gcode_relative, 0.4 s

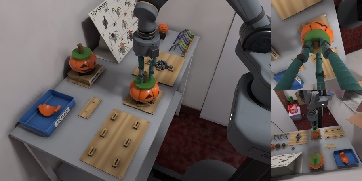R 504 -51 144, 0 0 -100, -94 -35 0, 33. Base. Camera 257 576 757, 29 -63 -72, -91 -42 0

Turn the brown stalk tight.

G91 G1 X0.0 Y0.1 Z0.1 A0.1 B-0.1 C47.0 S32.5
